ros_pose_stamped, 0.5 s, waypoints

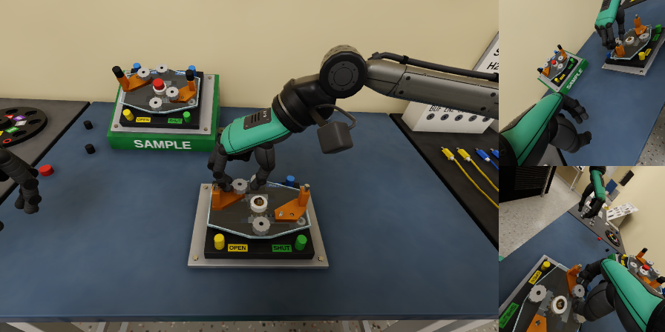R 442 -100 79, 1 3 -100, 32 95 3, 30, tips 14 25 124, 24 69 125, 7 69 125, -10 40 64, -22 40 58. L 428 205 109, 0 0 -100, -77 64 0, 21, tips 15 -28 125, 24 -65 126, 6 -64 126, -10 -40 66, -22 -39 60. Base. Head -16 32. Camera 175 -24 379, 69 -23 -69, -26 -96 6
right_pose: {position: {x: 0.4421, y: -0.1003, z: 0.0790}, orientation: {x: 0.163, y: 0.987, z: 0.015, w: 0.004}}
right_gripper: {position: 0.0295}
right_thumb: {thumb_x: 0.0144, thumb_y: 0.0247, thumb_z: 0.1242}
right_index: {index_x: 0.0241, index_y: 0.0689, index_z: 0.1254}
right_middle: {middle_x: 0.0067, middle_y: 0.0694, middle_z: 0.1251}
right_ring: {ring_x: -0.0098, ring_y: 0.0399, ring_z: 0.0639}
right_little: {little_x: -0.0217, little_y: 0.0398, little_z: 0.0583}
left_pose: {position: {x: 0.4278, y: 0.2048, z: 0.1093}, orientation: {x: 0.425, y: -0.905, z: -0.002, w: 0.001}}
left_gripper: {position: 0.0212}
left_thumb: {thumb_x: 0.0146, thumb_y: -0.0284, thumb_z: 0.1246}
left_index: {index_x: 0.0240, index_y: -0.0646, index_z: 0.1257}
left_middle: {middle_x: 0.0062, middle_y: -0.0645, middle_z: 0.1256}
left_ring: {ring_x: -0.0101, ring_y: -0.0400, ring_z: 0.0662}
left_little: {little_x: -0.0216, little_y: -0.0388, little_z: 0.0596}
base: {forward: 0.0000, left: 0.0000, turn_left: 0.000}
head: {pan: -0.273, tilt: 0.557}

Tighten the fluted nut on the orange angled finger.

right_pose: {position: {x: 0.4414, y: -0.1003, z: 0.0776}, orientation: {x: 0.214, y: 0.977, z: 0.015, w: 0.005}}
right_gripper: {position: 0.0054}
right_thumb: {thumb_x: 0.0161, thumb_y: 0.0413, thumb_z: 0.1203}
right_index: {index_x: 0.0223, index_y: 0.0596, index_z: 0.1236}
right_middle: {middle_x: 0.0057, middle_y: 0.0605, middle_z: 0.1233}
right_ring: {ring_x: -0.0098, ring_y: 0.0398, ring_z: 0.0631}
right_little: {little_x: -0.0210, little_y: 0.0388, little_z: 0.0570}
left_pose: {position: {x: 0.4281, y: 0.2045, z: 0.1091}, orientation: {x: 0.425, y: -0.905, z: -0.002, w: 0.001}}
left_gripper: {position: 0.0214}
left_thumb: {thumb_x: 0.0147, thumb_y: -0.0278, thumb_z: 0.1245}
left_ring: {ring_x: -0.0102, ring_y: -0.0402, ring_z: 0.0656}
left_little: {little_x: -0.0213, little_y: -0.0388, little_z: 0.0597}
base: {forward: 0.0001, left: -0.0002, turn_left: 0.000}
head: {pan: -0.275, tilt: 0.556}
